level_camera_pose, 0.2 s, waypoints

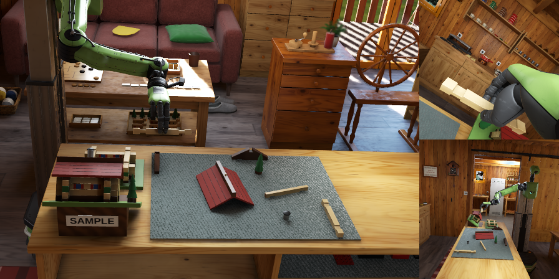R -86 765 1417, 5 88 -48, 9 -48 -87, 13, tips 15 32 124, 23 60 125, 7 61 125, -10 43 56. Base. Camera 1036, 4 49 87, 100 -8 0
R479691604505588452509452413013t500500500i500500500m500500500r500500500 B500500500

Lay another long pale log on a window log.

R471703615507590457511456411000t501514496i499493497m499494498
